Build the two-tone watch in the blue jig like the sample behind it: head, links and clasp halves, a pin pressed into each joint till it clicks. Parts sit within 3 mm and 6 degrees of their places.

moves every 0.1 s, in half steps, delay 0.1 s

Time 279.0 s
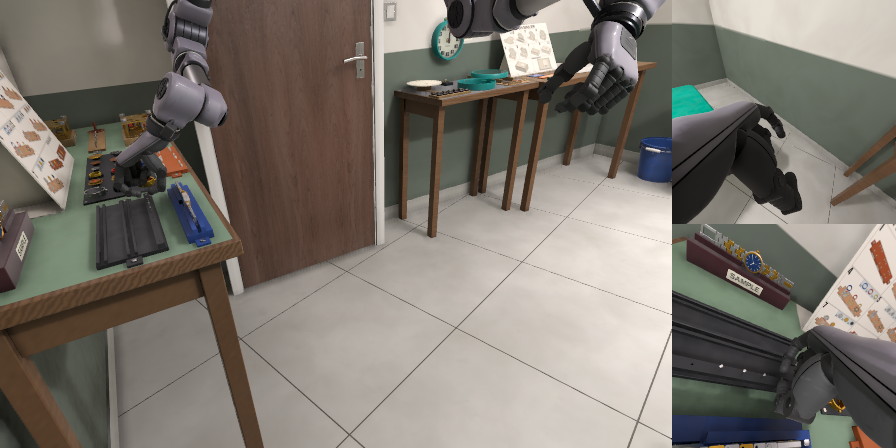C528 R399579440497600499401497487003t516534608i522560610m505543574r489540566l473538559e410507521 L580536395437577508503493600032t515486609i524421611m505457574r489460566l473462559e578504488

hold
hold
R500502500
hold
hold
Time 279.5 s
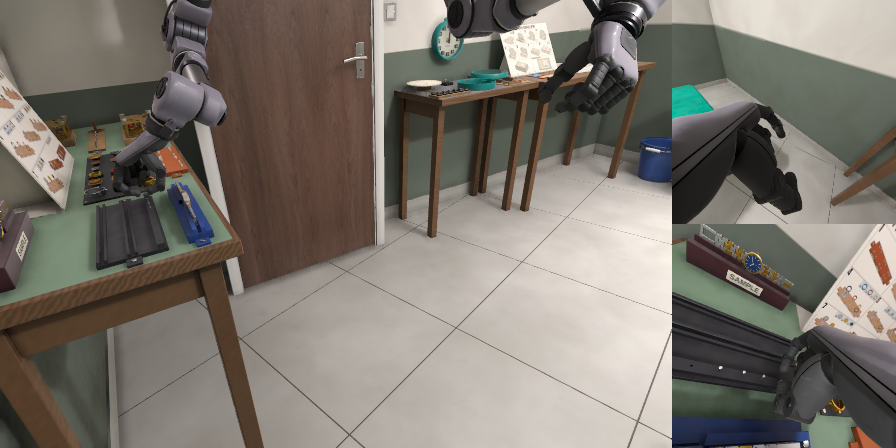C528 R398578440497600499401497487003t516534608i522560610m505543574r489540566l473538559e409506521 L580536395437577508503493600032t515486609i524421611m505457574r489460566l473462559e578504488

hold
Rt500503500i500496500
Rt500504500i500495500
Ri500495500
Rt500503500i500495500
Rt500503500i500495500
Rt500503500
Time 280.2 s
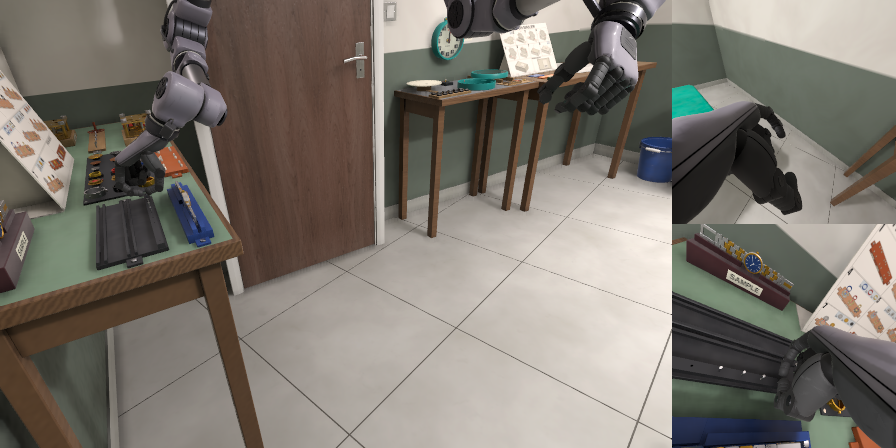C528 R398578440497600499401497487000t516538608i521554610m505543574r489540566l473538559e409507521 L580536395437577508503493600032t515486609i524421611m505457574r489460566l473462559e578504488

Rt500504500
Rt500500499i500498498
Ri500498498m500500499r500500499l500500499
Rm500500498
Rr500500498l500500498
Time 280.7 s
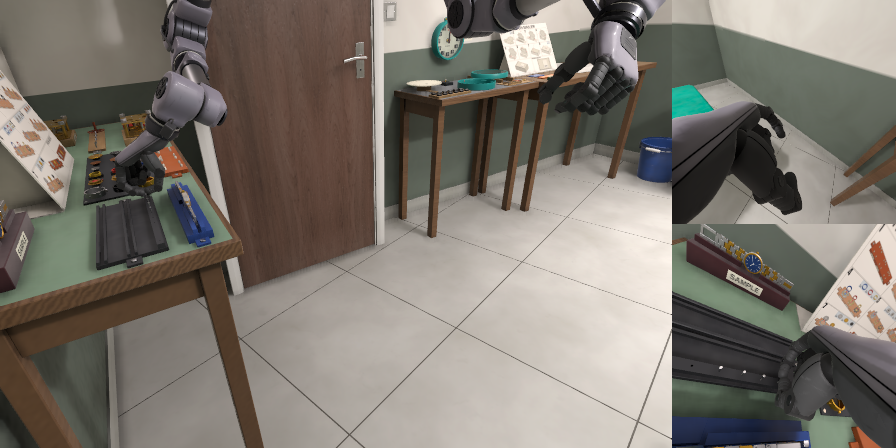C528 R398578440497600499401497487000t515539608i521551610m505543574r489540566l473538559e409507521 L580536395437577508503493600032t515486609i524421611m505457574r489460566l473462559e578504488

Rm500500498
R500494500
R500484500
R506466499
R511448498
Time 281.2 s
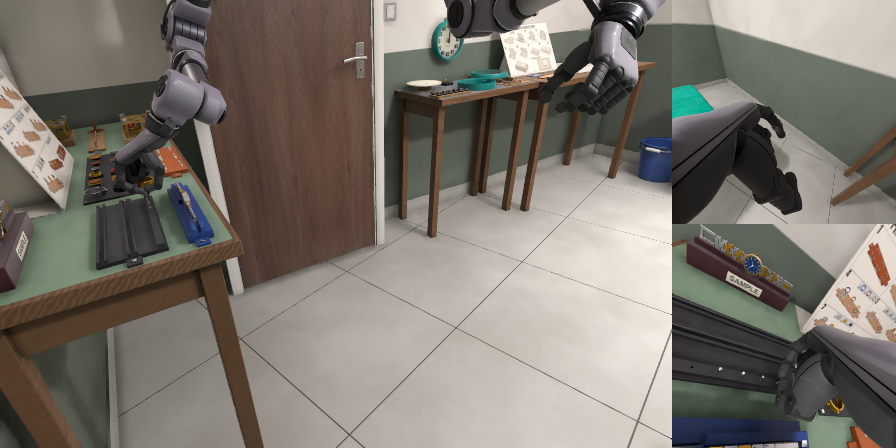C528 R398577440497600499401497487000t515538608i521551609m505544571r489540564l473538557e408506521 L580536395437577508503493600032t515486609i524421611m505457574r489460566l473462559e578504488

R532452496
R565474493
R576498494
R555508496
R524510498
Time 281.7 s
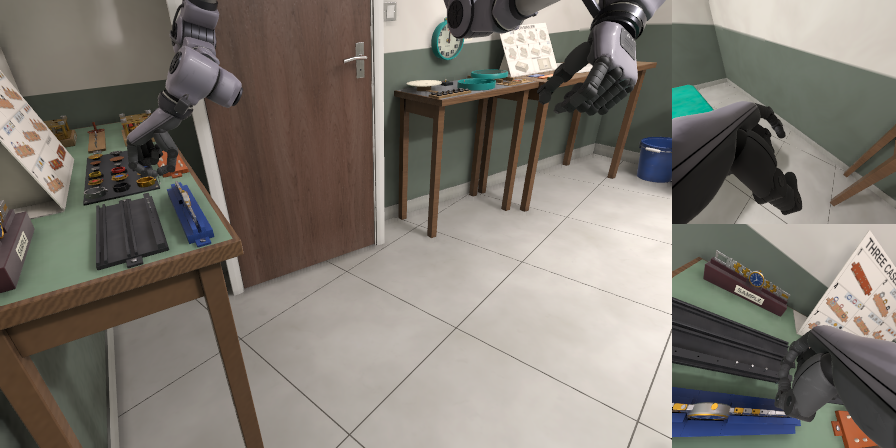C528 R410568439497600499401497487000t515538608i521551609m505543571r489540564l473538557e416510522 L580536395437577508503493600032t515486609i524421611m505457574r489460566l473462559e578504488

hold
R503502500
hold
hold
hold
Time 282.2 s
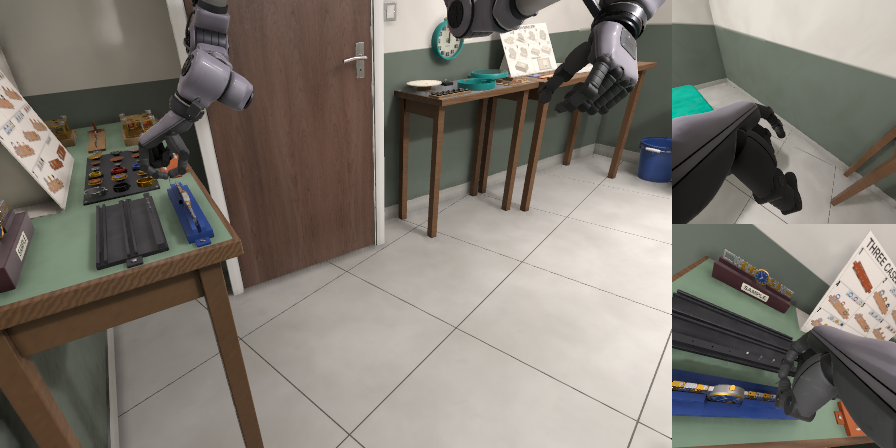C528 R413569439497600499401497487000t515538608i521551609m505543571r489540564l473538557e422513522 L580536395437577508503493600032t515486609i524421611m505457574r489460566l473462559e578504488

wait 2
R509502504502500494500
R517502507505498489500
R515504506505500489500
R508504503
R502504501501500498500
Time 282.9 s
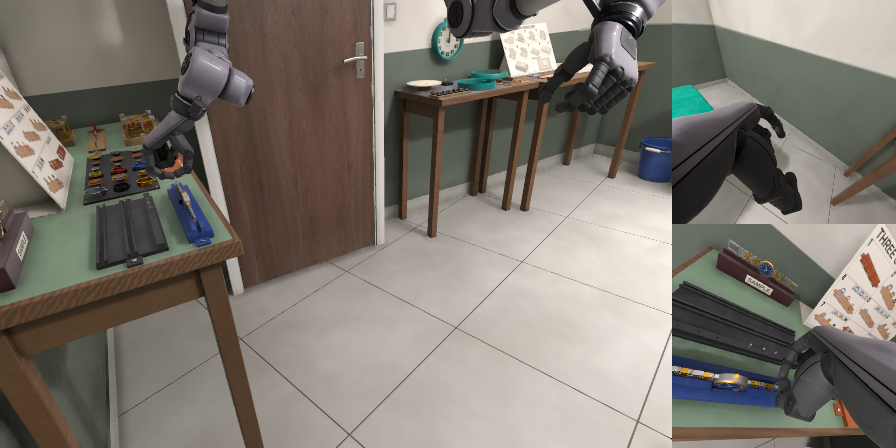C528 R416570440503600502401504487000t515538608i521551609m505543571r489540564l473538557e421513522 L580536395437577508503493600032t515486609i524421611m505457574r489460566l473462559e578504488

R502506501
R500506500
R500508500
hold
hold
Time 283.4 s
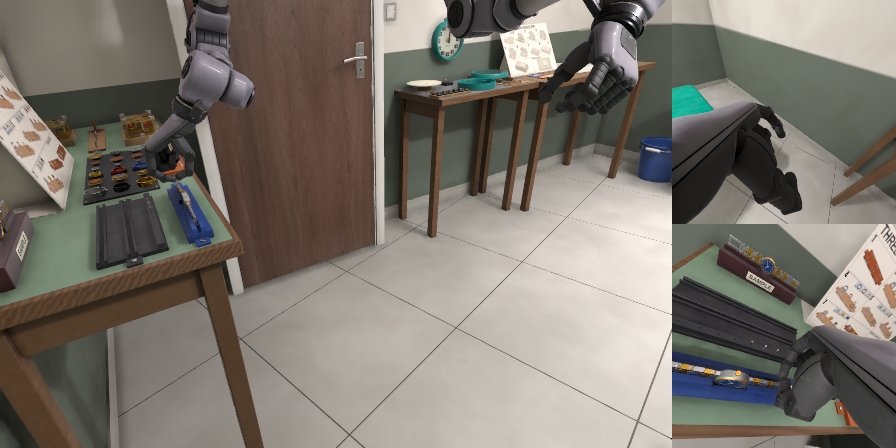C528 R416572440504600502401504487000t515538608i521551609m505543571r489540564l473538557e422513522 L580536395437577508503493600032t515486609i524421611m505457574r489460566l473462559e578504488

hold
R500502500t501504499i500497499
R500504500t501505498m500500498r500500498l500501498
R500506500i500497498
R500508503i500496498m500500498r500501498
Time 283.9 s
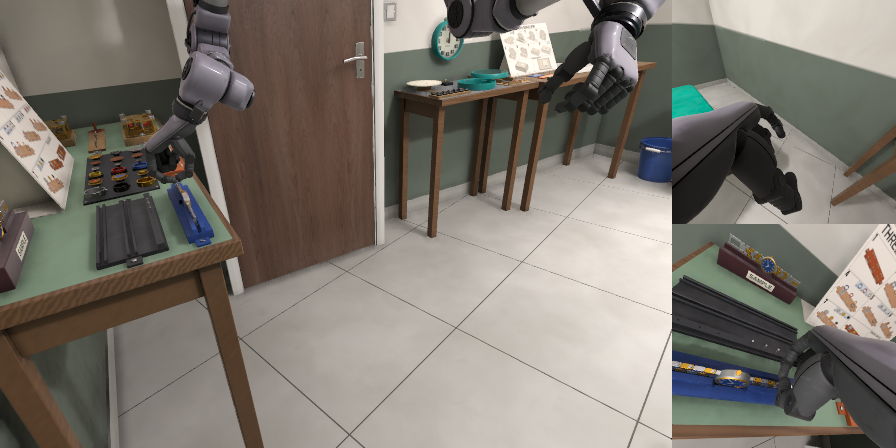C528 R416572440504600502401504487000t515539608i521551610m505544570r489540562l473538556e422513522 L580536395437577508503493600032t515486609i524421611m505457574r489460566l473462559e578504488

R500510503i500496498m500500498r500501498l500500499
R500510503
Ri500496498m500500498l500500499
Rt501502499i500497498r500500498l500501498
Rt501503499
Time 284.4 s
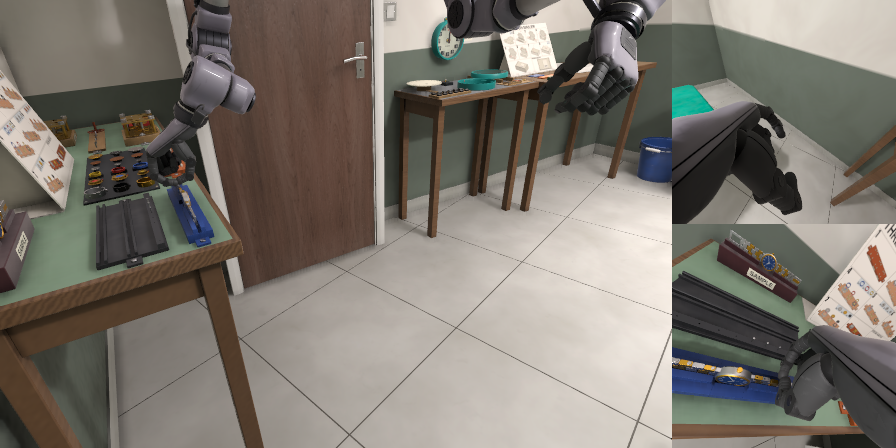C528 R416574440504600502401504487000t515540608i521549609m505544567r488541560l473539554e423513522 L580536395437577508503493600032t515486609i524421611m505457574r489460566l473462559e578504488

Rt501504499i500496498m500501498r500501498
Rt501505498i500495497r500501498l500500499
Rt501506498m500501498l500501498
Rt501507497i499494496m500500498r500501498
Ri499493495m500500498
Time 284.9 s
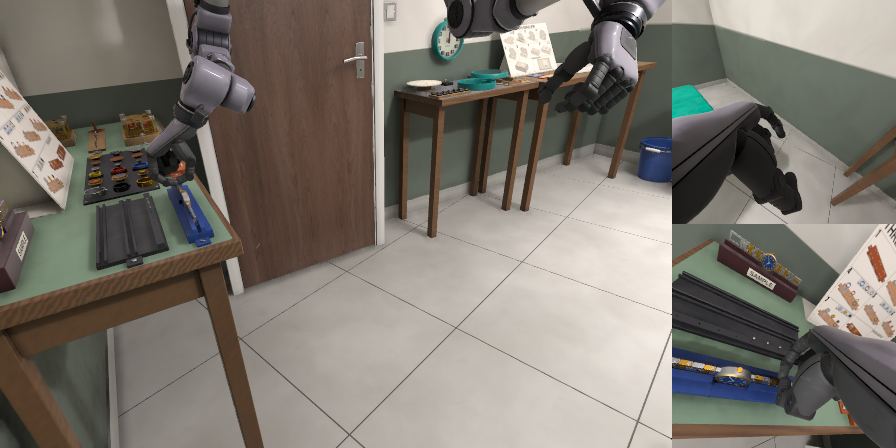C528 R417574440504600502401504487000t515540608i521549609m505545565r488542557l472540552e423513522 L580536395437577508503493600032t515486609i524421611m505457574r489460566l473462559e578504488

Rt501502499i500498499m500501497r500501498l500501499
Rt501501499i500499499m500500501r500499501l500500501
Rm500499503r500499503l500499502
Rt501501499m500499504r500498504l500498503
Rm500499503
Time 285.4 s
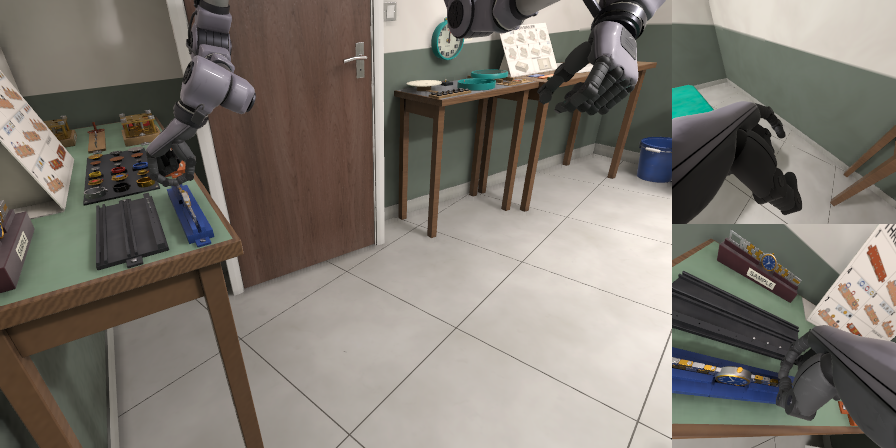C528 R416574440504600502401504487000t514540608i521550609m505544565r488542558l472540552e423513522 L580536395437577508503493600032t515486609i524421611m505457574r489460566l473462559e578504488

Rm500500502
Rr500500501l500500501
Ri500499499m500500501
hold
hold
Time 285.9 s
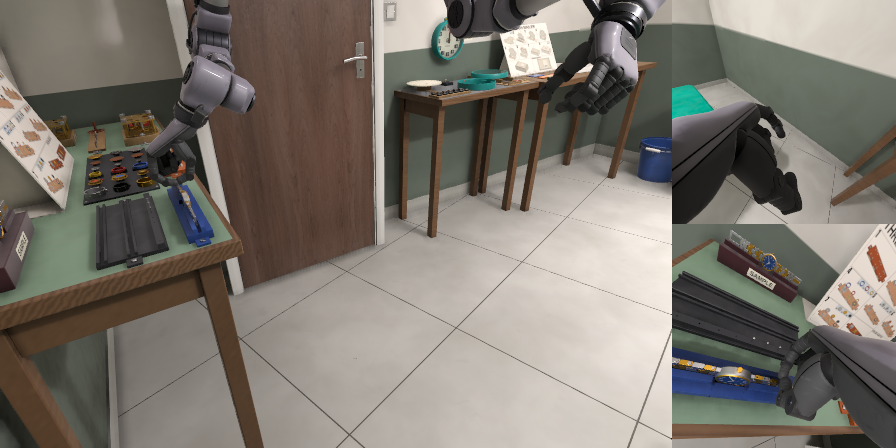C528 R416574440504600502401504487000t515540608i521550609m505544568r488541560l473539555e423513522 L580536395437577508503493600032t515486609i524421611m505457574r489460566l473462559e578504488

hold
hold
hold
R501500498
R502500497
